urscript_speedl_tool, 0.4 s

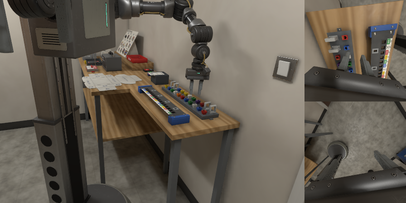R -160 32 310, 0 100 0, -24 0 -97, 110. L 234 350 1026, -1 100 1, -100 -1 -5, 32. Base. Camera 479, 1 37 93, 100 -3 0

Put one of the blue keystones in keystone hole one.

speedl(in_tool([0.000, 0.000, 0.000, 0.00, 0.00, 0.00]), a=5) # right
rq_move(0) # right
speedl(in_tool([-0.019, -0.066, 0.129, 0.00, 0.02, -0.61]), a=5) # left
rq_move(180) # left
set_base([0.000, 0.000, 0.000])
